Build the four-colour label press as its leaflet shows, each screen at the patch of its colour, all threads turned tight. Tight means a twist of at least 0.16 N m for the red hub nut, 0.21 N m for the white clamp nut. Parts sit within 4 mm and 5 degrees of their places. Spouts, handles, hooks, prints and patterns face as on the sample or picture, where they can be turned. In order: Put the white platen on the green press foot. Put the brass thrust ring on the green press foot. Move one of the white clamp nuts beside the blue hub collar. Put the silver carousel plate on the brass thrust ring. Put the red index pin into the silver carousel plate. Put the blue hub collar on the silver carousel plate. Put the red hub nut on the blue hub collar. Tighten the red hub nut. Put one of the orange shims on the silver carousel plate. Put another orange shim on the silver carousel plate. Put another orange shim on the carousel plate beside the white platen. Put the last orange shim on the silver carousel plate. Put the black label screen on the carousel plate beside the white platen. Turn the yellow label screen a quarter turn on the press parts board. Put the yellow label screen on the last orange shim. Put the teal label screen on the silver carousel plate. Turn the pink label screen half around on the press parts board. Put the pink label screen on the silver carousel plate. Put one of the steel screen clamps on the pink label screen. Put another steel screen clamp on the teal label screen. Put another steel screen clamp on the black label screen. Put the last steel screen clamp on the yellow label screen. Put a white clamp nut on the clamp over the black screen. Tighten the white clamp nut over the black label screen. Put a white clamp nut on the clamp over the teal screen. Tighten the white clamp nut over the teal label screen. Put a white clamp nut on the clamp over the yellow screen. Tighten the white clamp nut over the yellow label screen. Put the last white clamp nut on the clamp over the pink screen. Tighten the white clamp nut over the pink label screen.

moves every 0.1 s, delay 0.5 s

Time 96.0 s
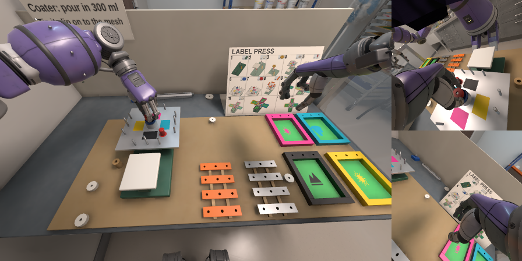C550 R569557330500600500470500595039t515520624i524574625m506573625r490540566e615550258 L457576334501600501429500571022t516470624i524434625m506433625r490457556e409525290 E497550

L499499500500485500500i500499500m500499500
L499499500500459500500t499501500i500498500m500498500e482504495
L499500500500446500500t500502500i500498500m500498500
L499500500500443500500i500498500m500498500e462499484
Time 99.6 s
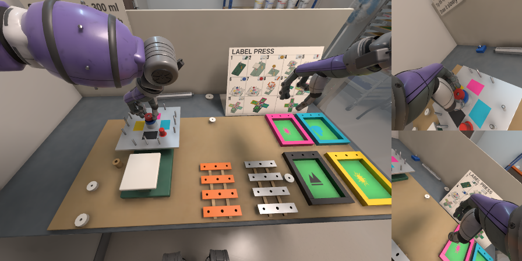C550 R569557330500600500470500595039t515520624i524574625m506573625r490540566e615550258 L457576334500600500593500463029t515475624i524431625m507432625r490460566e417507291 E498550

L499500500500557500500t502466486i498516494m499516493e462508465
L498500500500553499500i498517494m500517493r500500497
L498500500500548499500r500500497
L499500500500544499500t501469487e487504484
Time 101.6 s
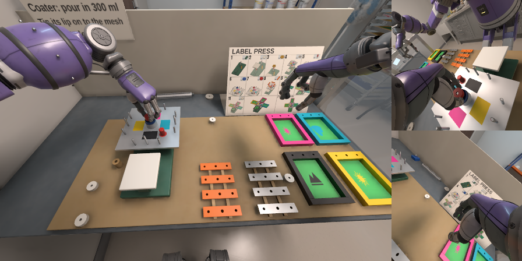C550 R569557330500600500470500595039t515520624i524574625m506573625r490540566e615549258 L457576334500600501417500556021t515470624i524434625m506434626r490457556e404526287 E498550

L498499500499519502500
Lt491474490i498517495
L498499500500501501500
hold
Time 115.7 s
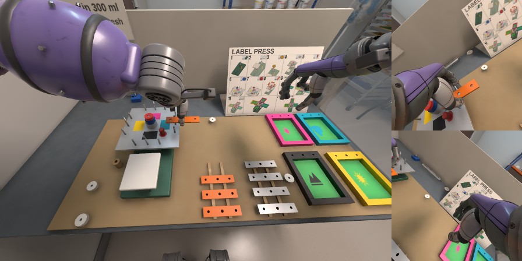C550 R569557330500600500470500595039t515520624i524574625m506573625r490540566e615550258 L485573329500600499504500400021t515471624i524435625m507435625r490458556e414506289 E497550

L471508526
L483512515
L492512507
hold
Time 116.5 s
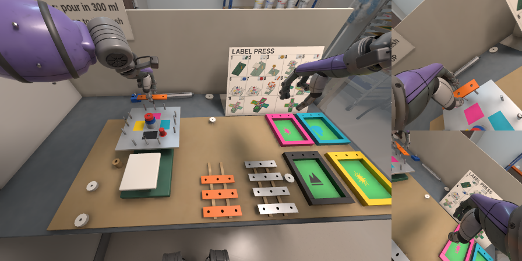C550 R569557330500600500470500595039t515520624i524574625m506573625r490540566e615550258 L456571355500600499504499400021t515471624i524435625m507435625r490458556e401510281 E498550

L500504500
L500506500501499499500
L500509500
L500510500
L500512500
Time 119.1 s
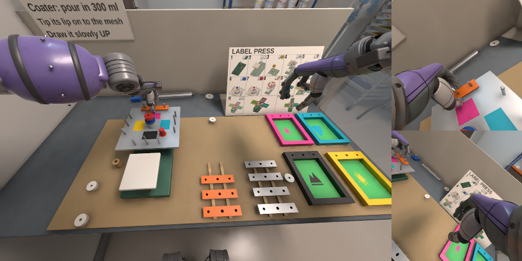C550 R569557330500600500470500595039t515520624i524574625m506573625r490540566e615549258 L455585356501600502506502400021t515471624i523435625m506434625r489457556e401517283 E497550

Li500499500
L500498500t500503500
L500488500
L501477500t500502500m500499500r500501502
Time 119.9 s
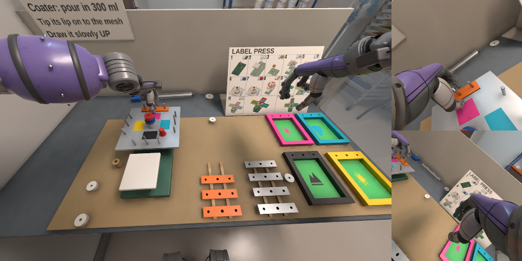C550 R569557330500600500470500595039t515520624i524574625m506573625r490540566e615549258 L455584355500600502506502400030t515476624i524431625m506431625r489457556e400517282 E497550

L535492463r500501504e510490505
L538498460499501500500e513492508
L538504459e517494511
L538507459e522496514
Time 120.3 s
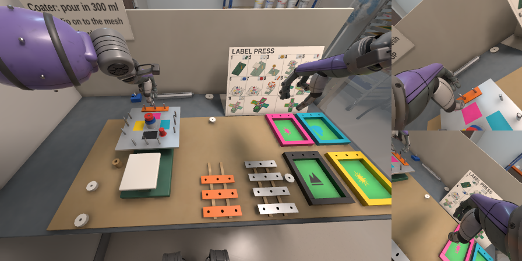C550 R569557330500600500470500595039t515520624i524574625m506573625r490540566e615549258 L458572353501600502506502400032t515477624i524430625m506430625r490458561e400511281 E497550

L538509460e526496516
L538511460499500500500e531497518
L537514460
L537516460
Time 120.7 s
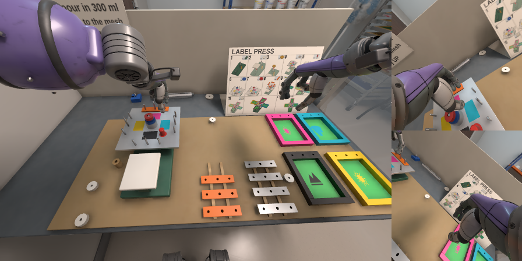C550 R569557330500600500470500595039t515520624i524574625m506573625r490540566e615550258 L472569338501600502505502400032t515477624i524430625m506430625r490459566e403507282 E497550

L537518461499501500500
L536520462e549510517
L535523463e551512515
L533527465499500500500e552519512
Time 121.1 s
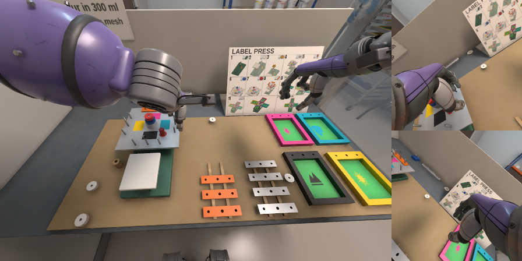C550 R569557330500600500470500595039t515520624i524574625m506573625r490540566e615550258 L488573321500600502505502400032t515477624i524430625m506430625r490459566e414505289 E497550

L530531469e549523508
L525534473e543527505
L516531482e527531503
L507524492e508533502
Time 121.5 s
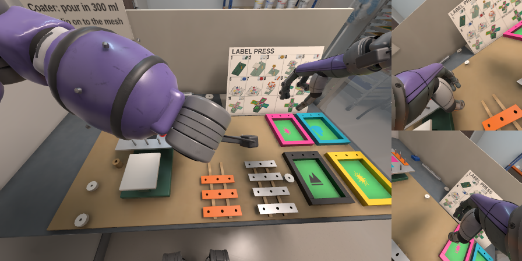C550 R569557330500600500470500595039t515520624i524574625m506573625r490540566e615550258 L503581304500600501504501400032t515477624i524430625m506430625r490459566e433508297 E498550

L502513498
L500505499
hold
hold
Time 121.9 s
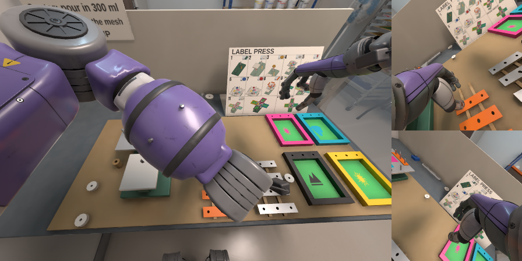C550 R569557330500600500470500595039t515520624i524574625m506573625r490540566e615549258 L515594291500600500504500400032t515477624i524430625m506430625r490459566e454517301 E498550

L500507500500501500500e497512500
L500514501e494523500
L500516500e498521499
L500513500t500498500i500502500m500503500e500512499
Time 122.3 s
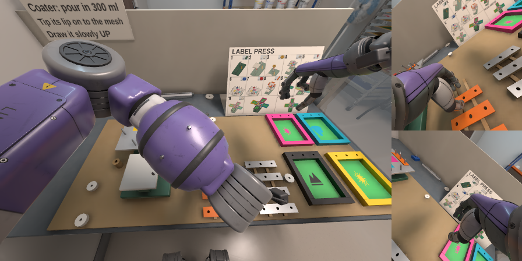C550 R569557330500600500470500595039t515520624i524574625m506573625r490540566e615550258 L516599290500600500505500400032t515477624i524430625m506430625r490459566e456526301 E498550

L500510500t500496500i500504500m500505500
L500508500i500504500m500505500
L500505500t500496500i500504500m500506500
L500502500t500499500i500504500
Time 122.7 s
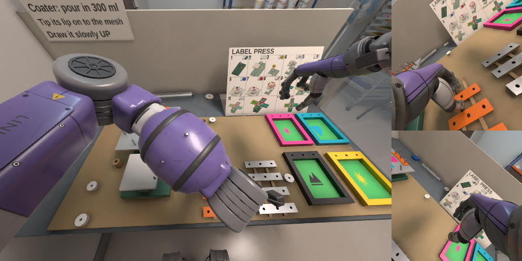C550 R569557330500600500470500595039t515520624i524574625m506573625r490540566e615550258 L516603290500600500504500400032t515477624i524430625m506430625r490459566e455531301 E497550

Lt500501500i500499500m500501499
Lt501492498i500502499m500504498r500500499
Lt501483496i499506498m499507497r500500497
Lt502478493i499510497m499510496
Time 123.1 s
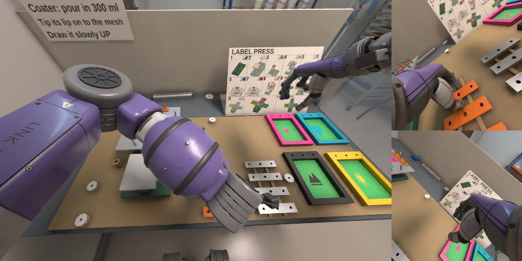C550 R569557330500600500470500595039t515520624i524574625m506573625r490540566e615550258 L516607290500600500504500400025t515474624i524434625m506434626r490459566e455535301 E497550

Lr500500497
Lm500511496r500500497
Lt501481494i498510497
Lr500500497
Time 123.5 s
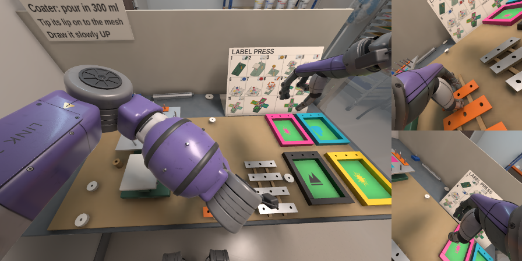C550 R569557330500600500470500595039t515520624i524574625m506573625r490540566e615550258 L516607291500600500504500400023t515473624i524435625m507436625r490459565e455536301 E497550

hold
Lr500499497
L500494500499502500500
L499483501499504500500
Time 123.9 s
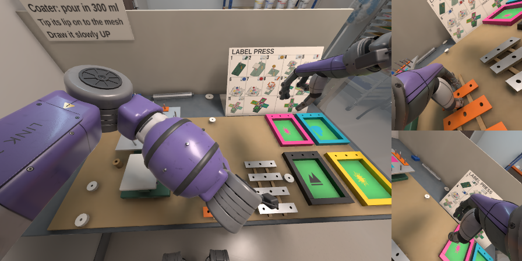C550 R569557330500600500470500595039t515520624i524574625m506573625r490540566e615550258 L516607291500600500504500400021t516471624i524435625m506436625r490459561e455536301 E497550

L494471507500511500500r500499499
L487462516500520500500e459460500
L480461524500528500500e441455493
L475462530500533500500e425456484
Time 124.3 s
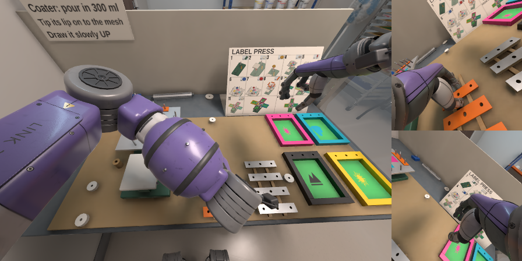C550 R569557330500600500470500595039t515520624i524574625m506573625r490540566e615550258 L516607290500600500503500400021t515472624i523436625m507436625r490459558e455536301 E498550

L471466533500536500500e421466473
L469469535499538500500e427471465
L471474534500535500500e447471466
L476480528500529499500e468476473
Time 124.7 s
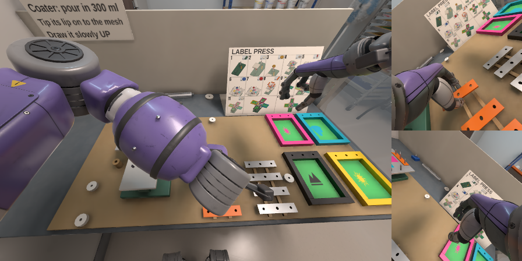C550 R569557330500600500470500595039t515520624i524574625m506573625r490540566e615550258 L513594295500600500482500402021t515472624i523436625m507436625r490458556e446526301 E497550

L480481527500526499500
L480486526500524499500e484497487
L479487527501524499500e483517493
L479489525500523500500e487531500
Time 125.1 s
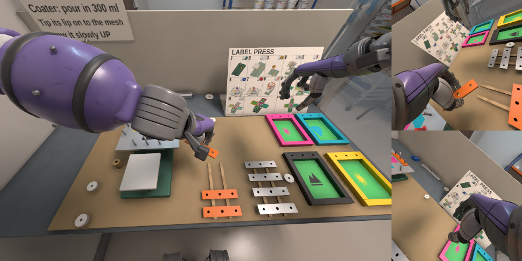C550 R569557330500600500470500595039t515520624i524574625m506573625r490540566e615549257 L501580308499600499436499423021t515472624i523436625m507436625r490458556e416509291 E497550

L478491526500524500500e492537504
L475493530500526500500e499535507
L477499527500525500500e507525510
L485507518500519500500e509515509
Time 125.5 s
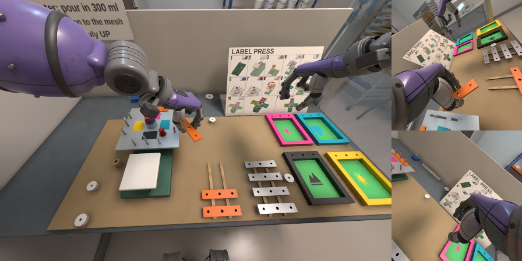C550 R569557330500600500470500595039t515520624i524574625m506573625r490540566e615550258 L492573320501600500412500452021t515472624i523436625m507436625r490458556e405503282 E497550

L493511509501511500500
hold
L499503500
hold
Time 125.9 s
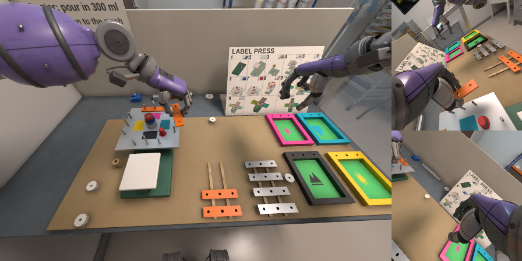C550 R569557330500600500470500595039t515520624i524574625m506573625r490540566e615549258 L482569332501600499401501484021t515472624i523436625m507436625r490458556e401516283 E497550

hold
L501502500501501499500
L501505500501501498500
L500508499501501498500
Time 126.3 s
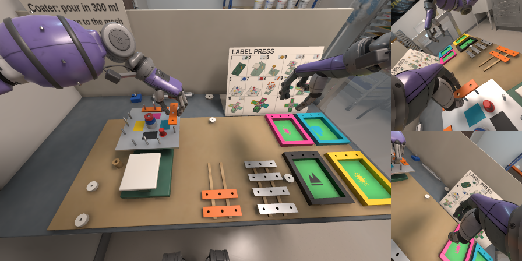C550 R569557330500600500470500595039t515520624i524574625m506573625r490540566e615550258 L479573335501600500400501498021t515472624i523436625m507436625r490458556e403522285 E497550

L500510500
L500511500t500481494r500499499
L500511500
hold
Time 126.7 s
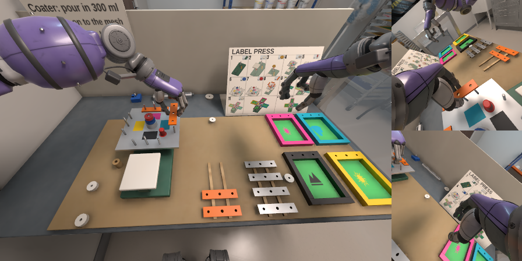C550 R569557330500600500470500595039t515520624i524574625m506573625r490540566e615550258 L479574335502600501400502499021t515472624i523436625m507436625r490458556e403522285 E497550

hold
L500500500
hold
hold
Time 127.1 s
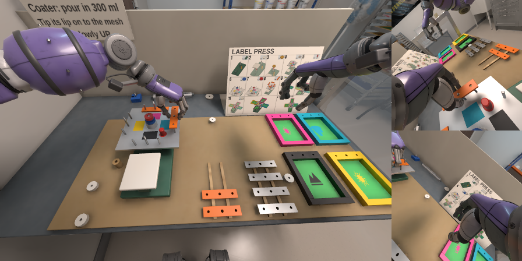C550 R569557330500600500470500595039t515520624i524574625m506573625r490540566e615550258 L479578335503600501400503500021t515472624i523436625m507436625r490457556e403524285 E497550

L500500500500498500500
L500500500501497499500
L500503500
L499507500
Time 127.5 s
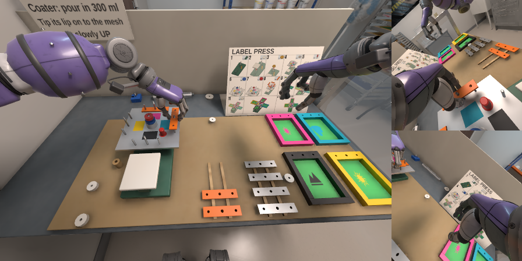C550 R569557330500600500470500595039t515520624i524574625m506573625r490540566e615550258 L479579335503600501400503500021t514472624i523436625m507436625r490457555e403525285 E497550

L500511500
L500513500
L500511500
L500509500e501500501
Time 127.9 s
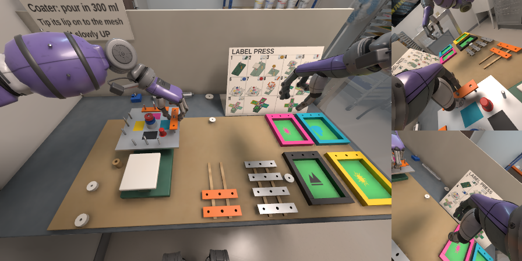C550 R569557330500600500470500595039t515520624i524574625m506573625r490540566e615550258 L479579335504600502400504497021t514472624i523436625m507436625r490457555e402525285 E497550

Le501498501
hold
hold
hold
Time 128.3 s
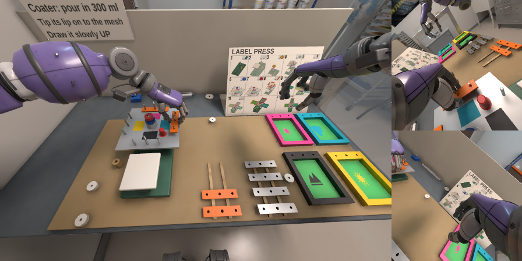C550 R569557330500600500470500595039t515520624i524574625m506573625r490540566e615550258 L479584335504600502400504497021t514472624i523436625m507436626r490457555e402528284 E497550

Lt501490498i500505499m499506498
Lt499500500i500501500m500501500
Lt500501500i500499500m500499500
Lt500501500i500498500m500498500
Lt500501500i500498500m500498500
Lt500503500i500497500m500497500
hold
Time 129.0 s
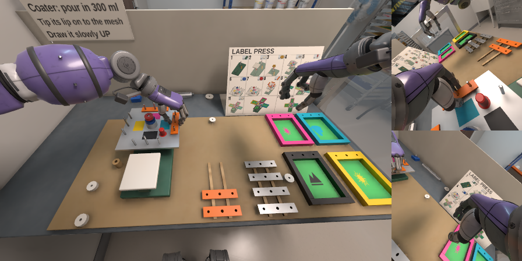C550 R569557330500600500470500595039t515520624i524574625m506573625r490540566e615550258 L479585335504600502400504497021t514472624i523436625m506436626r490457555e402527285 E497550

Lt500503500i499500500
Li500501500
Lt500502500
L500495499500501500500t500502500
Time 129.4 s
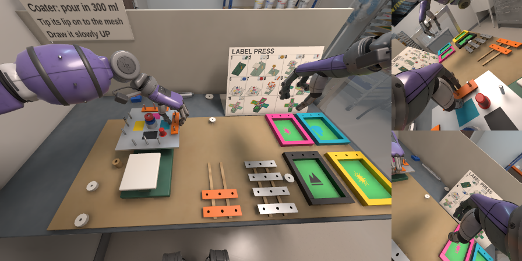C550 R569557330500600500470500595039t515520624i524574625m506573625r490540566e615550258 L479585335504600502400504497025t514473624i523433625m506434626r490457555e402527285 E497550

L501485498500503500500i500499500
L506478490500508500500t501500500m500498499r500501503
L513479478500515501500i500498500r500503506
L520486466499522501500r500503507
L525494457499527501500r500501506e511498508
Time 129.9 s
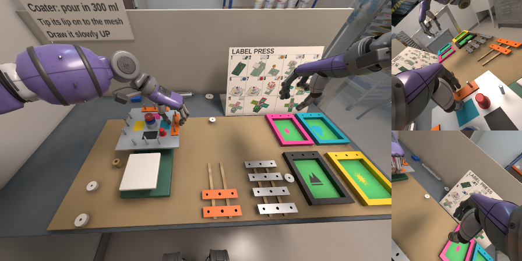C550 R569557330500600500470500595039t515520624i524574625m506573625r490540566e615550258 L479585335504600502400504497029t514476624i523432625m506431626r490457555e402527285 E497550

L527502452499529501500r500500504e516500511
L527507451500530501500r500500503e520502513
L527511452500531501500e523506514
L527513452499532501500e528508516
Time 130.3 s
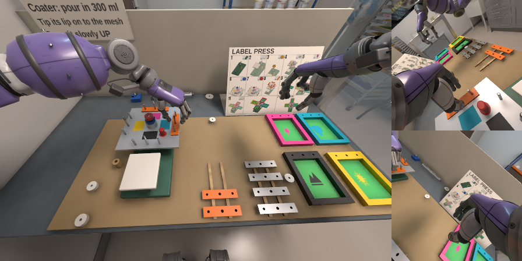C550 R569557330500600500470500595039t515520624i524574625m506573625r490540566e615550258 L482578330503600502400503509032t515477624i523431625m506430625r490458559e403525285 E497550

L528515452499532501500e534509517
L527517453500532501500e537510516
L526518454500531500500e540511514
L526521453500530500500e545513513
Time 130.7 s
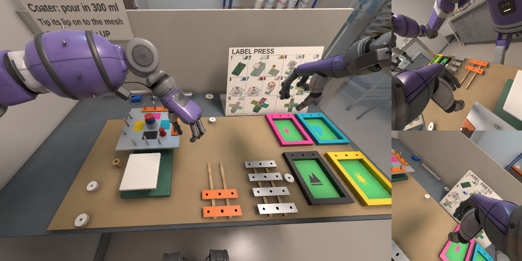C550 R569557330500600500470500595039t515520624i524574625m506573625r490540566e615550258 L493578311502600500413502549032t515477624i523430625m506429625r490460565e409525289 E497550

L525523457500528501500e546514510
L522525461500525501500e546514507
L517523470500520500500
L511521481500514500500
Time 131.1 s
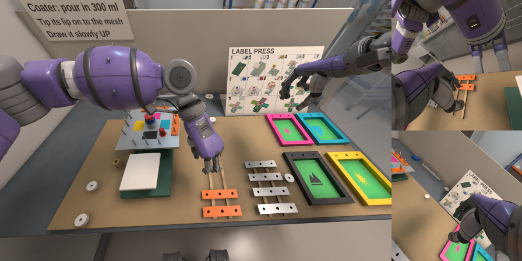C550 R569557330500600500470500595039t515520624i524574625m506573625r490540566e615550258 L504584291501600500444500583032t515477624i523430625m506429625r490460566e422528296 E497550

L505514491500508500500
hold
hold
hold
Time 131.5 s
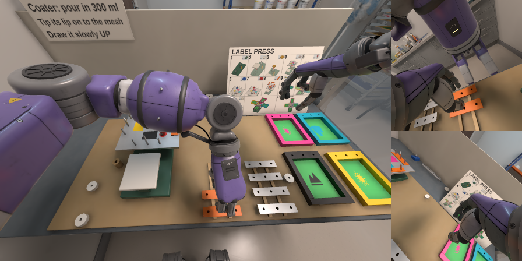C550 R569557330500600500470500595039t515520624i524574625m506573625r490540566e615550258 L514593273499600500482500598032t515477624i523430625m506429625r490460566e442534300 E497550

hold
L500507500500500499500
L500514500
L500515500
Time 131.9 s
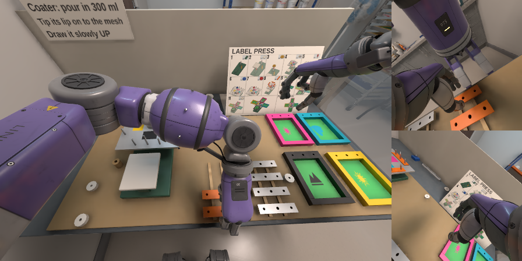C550 R569557330500600500470500595039t515520624i524574625m506573625r490540566e615549258 L517599267499600500496500600032t515477624i523430625m506429625r490460566e449538300 E497550

L500512500t500499500i500502500m500502500
L500510500t500493500i500504500m500505500
L500509500t500491500i500504500
L500506500t500497500i500504500m500505500
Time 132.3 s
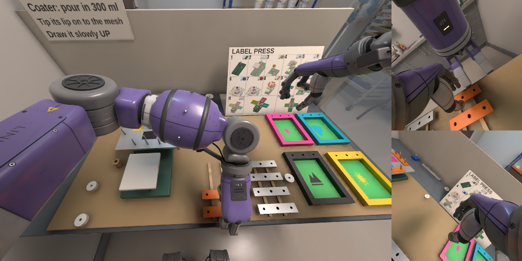C550 R569557330500600500470500595039t515520624i524574625m506573625r490540566e615549258 L517601267500600500496500600032t515477624i523430625m506429625r490460566e449538300 E497550

Lt500502500i501500500m500501500
Lt501494498i500503499m500503498r500500499
Lt502484496i499506498m499506497r500500497
Lt502479494i498509497m499508497
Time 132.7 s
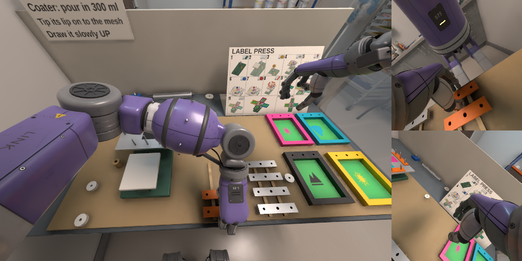C550 R569557330500600500470500595039t515520624i524574625m506573625r490540566e615549258 L517606267500600500496500600025t515473624i523433625m506433625r490460566e449542300 E497550

Lt502481494r500500497
Lt502481494i499510497m500509497r500500497
hold
Lr500500497
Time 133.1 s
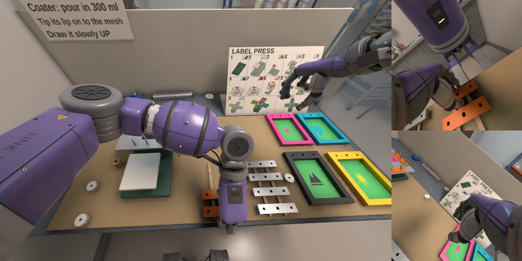C550 R569557330500600500470500595039t515520624i524574625m506573625r490540566e615549258 L517607267500600500496500600023t515472624i524434625m506434625r490460565e449543300 E497550

hold
L500498501r500499497
L499491501
L496482503e495486502
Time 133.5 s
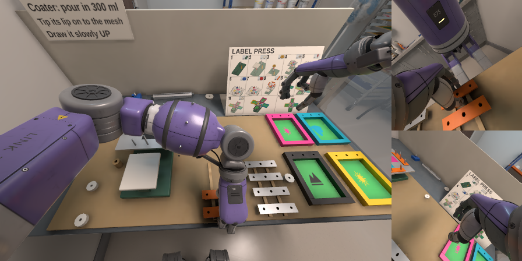C550 R569557330500600500470500595039t515520624i524574625m506573625r490540566e615549258 L517607267500600500496500600021t515470624i523435625m506435625r490460561e449543300 E497550

L487477510t501482494r500499499
L476476518
L467476525
L462474529r500499499
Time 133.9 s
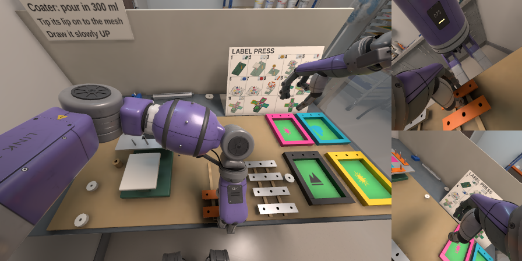C550 R569557330500600500470500595039t515520624i524574625m506573625r490540566e615549258 L517606268500600500496500600021t515470624i524435625m506435625r490459558e449543300 E497550

L460475531e462481494
L459477531e464481492
L459478531e467484490
L460479531e470487489
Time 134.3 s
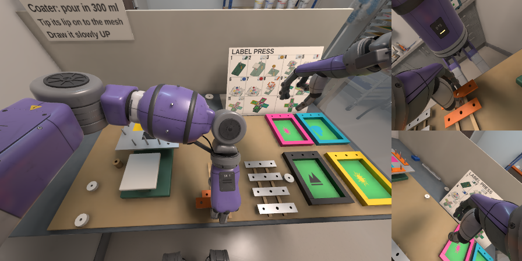C550 R569557330500600500470500595039t515520624i524574625m506573625r490540566e615550258 L510597273500600500496500600021t515470624i524435625m506435625r490458557e443537300 E497550

L459480531e474488489
L459481531e476490489
L458481532e479490489
L459483531e483490490
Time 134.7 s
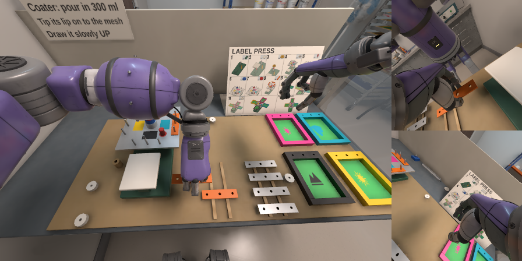C550 R569557330500600500470500595039t515520624i524574625m506573625r490540566e615550258 L493587286501600500496500600021t515470624i524435625m506434625r490457556e427530298 E497550

L462485530
L467489526
L476495519e494497496
L486502510e497496498
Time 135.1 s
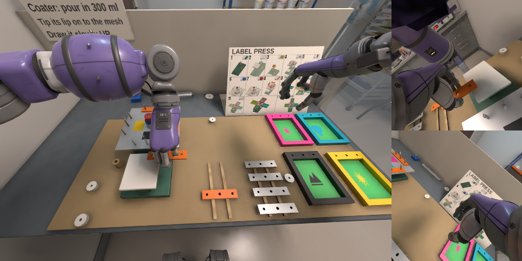C550 R569557330500600500470500595039t515520624i524574625m506573625r490540566e615549258 L476578299501600500496500600021t515470624i524435625m506434625r490457556e415524293 E497550

L494504504500500500500e499496499
hold
hold
hold
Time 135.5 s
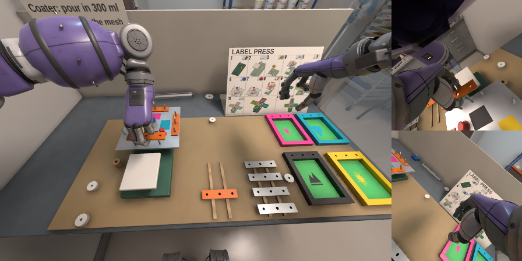C550 R569557330500600500470500595039t515520624i524574625m506573625r490540566e615550258 L460573311501600500496500600021t515470624i524435625m506434625r490457556e409522289 E497550

L500502501500499499500
L500504501499498498500
L500507500499498498500
L500509500
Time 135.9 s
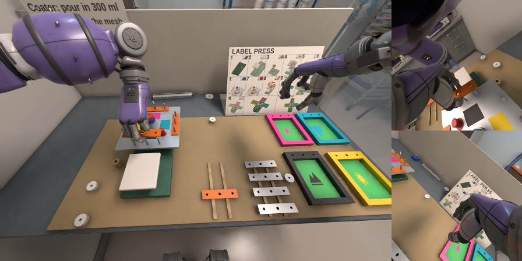C550 R569557330500600500470500595039t515520624i524574625m506573625r490540566e615549258 L458573312501600500496500600021t515470624i524435625m506434625r490457556e408520288 E497550

L500511500
L500511500
L500507500
hold
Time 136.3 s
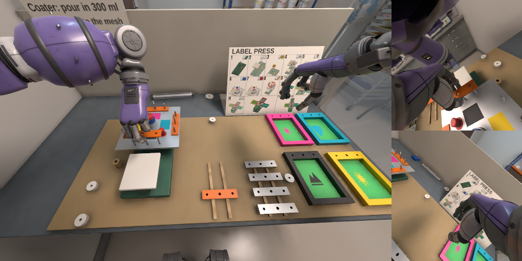C550 R569557330500600500470500595039t515520624i524574625m506573625r490540566e615549258 L458574312503600499494501600021t515470624i524435625m506434625r490457556e408521288 E497550

hold
hold
L501500500499501500500
L501500500499502501500
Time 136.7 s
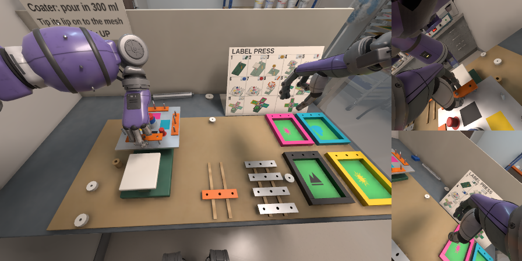C550 R569557330500600500470500595039t515520624i524574625m506573625r490540566e615549258 L458579312503600499494501600021t515470624i524435625m506434625r490457556e407523288 E497550

L500503500499501501500
L500506500
L500510500
L500512500
L500511500
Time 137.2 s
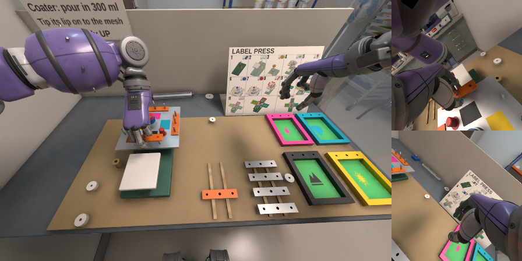C550 R569557330500600500470500595039t515520624i524574625m506573625r490540566e615549258 L458579312503600498494502600021t515470624i524435625m506434625r490457556e408524289 E497550

L500509500
L500505500
hold
hold
